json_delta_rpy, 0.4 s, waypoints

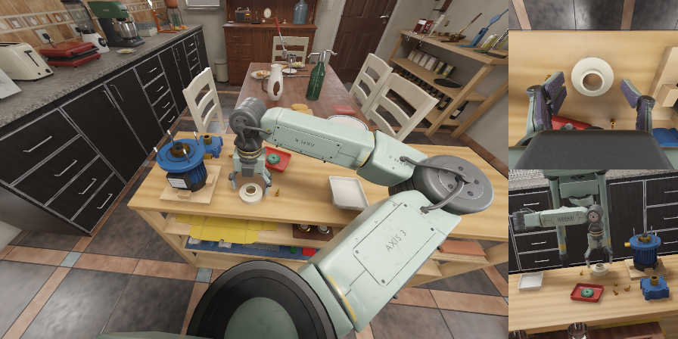R 570 49 49, -1 0 -100, 1 100 0, 92. Base. Head 5 47. Camera 235 7 488, 68 6 -73, 9 -100 0

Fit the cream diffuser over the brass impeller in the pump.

{"arm": {"position": {"x": 0.3, "y": -1.2, "z": -27.0}, "rotation": {"roll": 0.0, "pitch": -0.5, "yaw": 0.0}, "grip": 0.78}, "base": {"forward": 0.1, "left": 0.0, "turn_left": 0.0}}
